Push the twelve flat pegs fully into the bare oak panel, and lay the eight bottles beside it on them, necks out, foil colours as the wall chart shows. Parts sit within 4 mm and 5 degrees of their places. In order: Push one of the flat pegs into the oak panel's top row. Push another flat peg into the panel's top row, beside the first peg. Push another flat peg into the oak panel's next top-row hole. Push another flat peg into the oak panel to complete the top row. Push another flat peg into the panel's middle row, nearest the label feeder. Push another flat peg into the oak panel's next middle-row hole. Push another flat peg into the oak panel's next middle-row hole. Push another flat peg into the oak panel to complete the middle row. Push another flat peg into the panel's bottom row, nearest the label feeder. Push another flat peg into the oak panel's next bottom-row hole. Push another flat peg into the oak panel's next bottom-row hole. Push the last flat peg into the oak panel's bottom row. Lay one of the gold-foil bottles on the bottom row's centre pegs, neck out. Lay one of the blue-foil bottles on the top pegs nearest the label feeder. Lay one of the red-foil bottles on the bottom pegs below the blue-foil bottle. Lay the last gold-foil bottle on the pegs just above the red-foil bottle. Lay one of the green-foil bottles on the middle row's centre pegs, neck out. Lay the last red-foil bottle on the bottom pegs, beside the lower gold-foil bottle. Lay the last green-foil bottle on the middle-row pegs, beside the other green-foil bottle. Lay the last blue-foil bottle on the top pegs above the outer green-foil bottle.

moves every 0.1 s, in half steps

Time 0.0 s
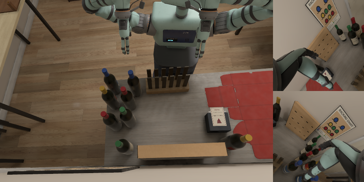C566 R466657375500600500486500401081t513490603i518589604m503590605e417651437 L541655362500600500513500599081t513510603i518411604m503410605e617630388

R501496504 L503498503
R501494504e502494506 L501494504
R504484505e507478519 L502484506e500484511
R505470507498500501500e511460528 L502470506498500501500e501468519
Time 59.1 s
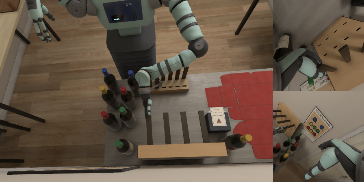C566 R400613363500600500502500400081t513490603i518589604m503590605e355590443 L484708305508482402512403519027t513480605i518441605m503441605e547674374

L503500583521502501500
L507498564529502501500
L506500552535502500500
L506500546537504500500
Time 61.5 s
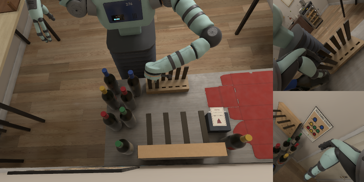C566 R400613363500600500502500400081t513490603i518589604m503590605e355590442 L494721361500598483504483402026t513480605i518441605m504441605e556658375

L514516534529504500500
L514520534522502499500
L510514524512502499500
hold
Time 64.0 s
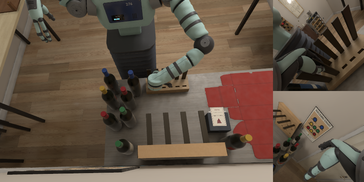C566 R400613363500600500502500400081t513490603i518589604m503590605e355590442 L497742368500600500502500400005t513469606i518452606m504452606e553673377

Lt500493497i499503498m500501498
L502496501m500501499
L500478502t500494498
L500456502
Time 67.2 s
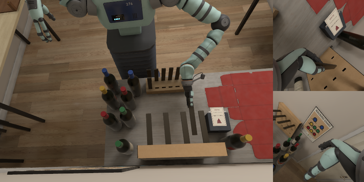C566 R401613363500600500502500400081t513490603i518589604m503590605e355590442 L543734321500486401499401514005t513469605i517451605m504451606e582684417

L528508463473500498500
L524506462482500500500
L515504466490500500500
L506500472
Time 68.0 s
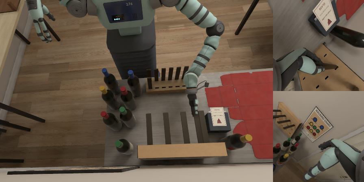C566 R401613363500600500502500400081t513490603i518589604m503590605e355590442 L547735310500475403498403525005t513469605i517451605m504451606e577691414

hold
hold
L497488497
L496484493
L498488490
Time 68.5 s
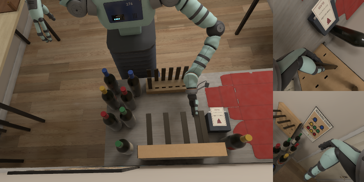C566 R401613363500600500502500400081t513490603i518589604m503590605e355590442 L547734309500475403499403525005t513469605i517451605m504451606e577690413

L497492488
L497494488
L500496490
hold
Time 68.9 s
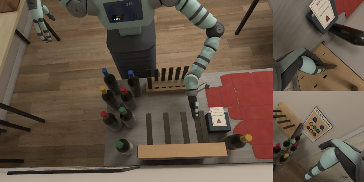C566 R401613363500600500502500400081t513490603i518589604m503590605e355590442 L547733306500475403499403525005t513469605i517451605m504451606e576690411

hold
hold
L502498491498500500500t501490497i500505499m500503499
L503500479496502499500t502486495i500508498m500505498
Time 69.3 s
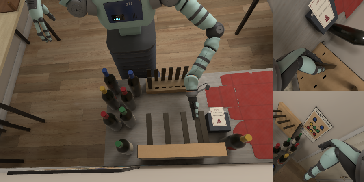C566 R401613363500600500502500400081t513490603i518589604m503590605e355590442 L547733305500475403499403525005t513469605i518451605m504451606e575690410

L501500471t502485494i500509497
L499498467m500506497
L499496469
L499496478t501489496i499506498m500504498
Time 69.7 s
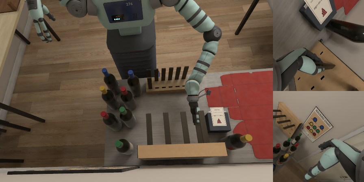C566 R401613363500600500502500400081t513490603i518589604m503590605e355590442 L547734297499473404498404527004t513468605i518452605m503452605e572691405

L501494487t500496499i500502500m500501500
L501496494t500501500i500499500m500499500
Li500498500m500498501
L499496496t500501500i500498500m500497501
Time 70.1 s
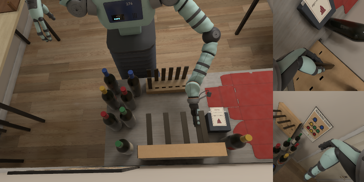C566 R401613363500600500502500400081t513490603i518589604m503590605e355590442 L548734295499473404498404527007t513470605i518450606m503450605e570691404

Lt500502500i500497500m500497500
Lt500506500i500495500m500494500
L499496506t500510500i500491500m500491500
L497494533i500494500m500494500
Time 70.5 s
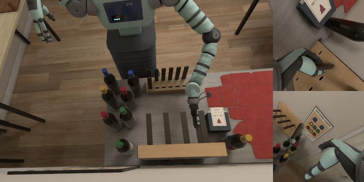C566 R400613363500600500502500400081t513490603i518589604m503590605e355590442 L547734295499473404498404527019t513475605i518444606m503444606e570691404

L498494564
L493496586502500500500
L485494596508500500500
L477488585519498502500
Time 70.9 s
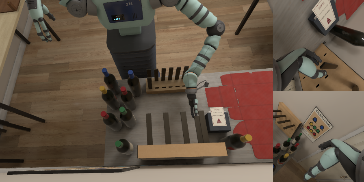C566 R401613363500600500502500400081t513490603i518589604m503590605e355590442 L546733312499477403498403523027t513480605i518441606m503441606e578689415

L467484569529496501500
L464484556533498501500
L464486547535498500500
L465484543535498500500
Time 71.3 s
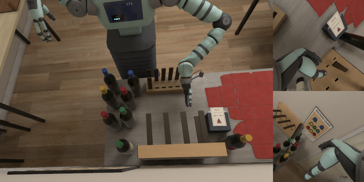C566 R401613363500600500502500400081t513490603i518589604m503590605e355590442 L539731325502500400499400500027t513480605i518441606m503441606e583680415

L463482543535498500500
L465482543537498500500
L464482541537498500500
L464480539535498502500
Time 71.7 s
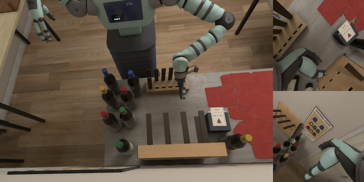C566 R401613363500600500502500400081t513490603i518589604m503590605e355590442 L531729335503527404499404473027t513480605i518441606m503441606e583673410

L463482537537498502500
L463482535537498500500
L463482535537500500500
L463482533537500500500
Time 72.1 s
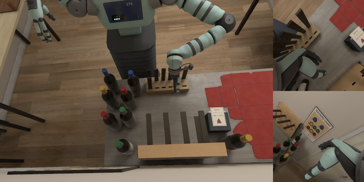C566 R400613363500600500502500400081t513490603i518589604m503590605e355590442 L523726343504552414500414448027t513480605i518441606m503441606e580669402

L463482533537500500500
L462482531535498502500
L462484529535498502500
L462486529537500502500
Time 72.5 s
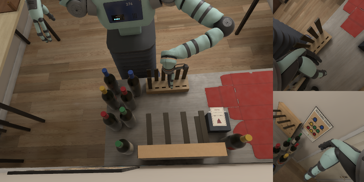C566 R400613363500600500502500400081t513490603i518589604m503590605e355590442 L515724350504572431501431428027t513480605i518441606m503441606e575665393

L461486527537500502500
L459488526537500502500
L459488526535500502500
L460490524535500502500
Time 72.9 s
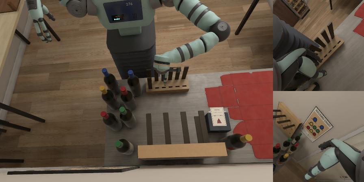C566 R400613363500600500502500400081t513490603i518589604m503590605e355590442 L506722357503588453501453412027t513480605i518441606m503441606e567662384

L460494522535500502500
L458496522535500502500
L458496522535500502500
L456498522533500503500
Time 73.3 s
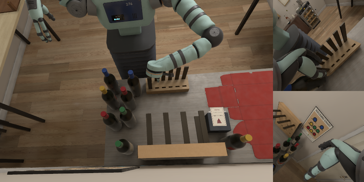C566 R400613363500600500502500400081t513490603i518589604m503590605e355590442 L497722362502598479502479402027t513480605i518441606m503441606e558661377

L454502523531500503500
L454508523525500502500
L456514522517500502500
L473510516509500502500
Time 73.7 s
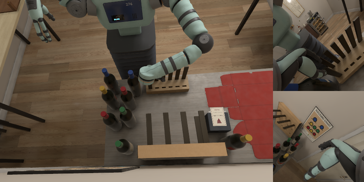C566 R400613363500600500502500400081t513490603i518589604m503590605e355590442 L487724367501600499502499400027t513480605i518441606m503441606e548665372

L492502508
hold
hold
hold
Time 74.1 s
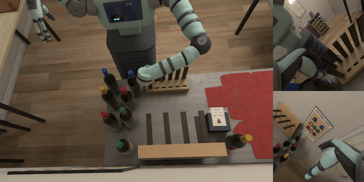C566 R400613363500600500502500400081t513490603i518589604m503590605e355590442 L485725368500600500502500400027t513480605i518441606m503441606e547665372

hold
L502498501
L502500500
hold
hold
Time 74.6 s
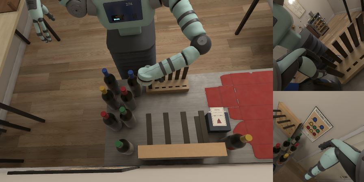C566 R400613363500600500502500400081t513490603i518589604m503590605e355590442 L485725367500600500502500400027t513480605i518441606m503441606e547665372

hold
L501520504
L501544504
L500554502
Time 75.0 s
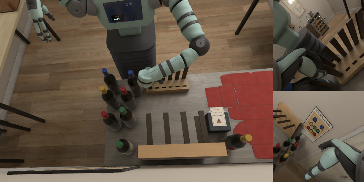C566 R400613363500600500502500400081t513490603i518589604m503590605e355590442 L485732368500600500502500400027t513480605i518441606m503441606e546669373

L502556501
L500548502
L500538502
L500520502
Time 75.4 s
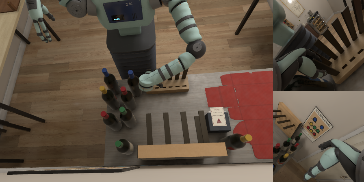C566 R400613363500600500502500400081t513490603i518589604m503590605e355590442 L486742368500600501502501400027t513480605i518441606m503441606e544677374

hold
hold
Lt500495500i499504500m500503500
Lt500492500i499507500m500506500
hold
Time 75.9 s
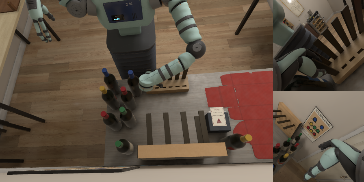C566 R400613363500600500502500400081t513490603i518589604m503590605e355590442 L486743368500600500502500400020t513477605i518445606m503444606e544677375

Lt500494500i500507500m500506500
Lt500494500i500507500m500506500
Lt500494500i500507500m500506500
Lt500494499i500507499m500506499
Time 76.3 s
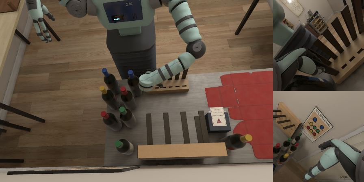C566 R400613363500600500502500400081t513490603i518589604m503590605e355590442 L486743368500600500502500400006t513470605i517452606m503451606e544677375

Lt500499499i500502499m500506499
Lt500494498i500505498m500501499
Lt501492497i500505498
L500494502t501492498
